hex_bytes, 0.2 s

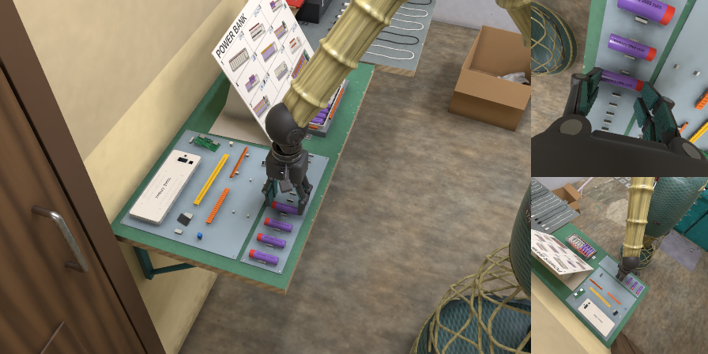R 22 895 742, 0 100 0, -93 0 36, 64. Camera 926, -2 74 67, 100 3 0

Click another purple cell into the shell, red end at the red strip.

7CA7FC70B800800800849
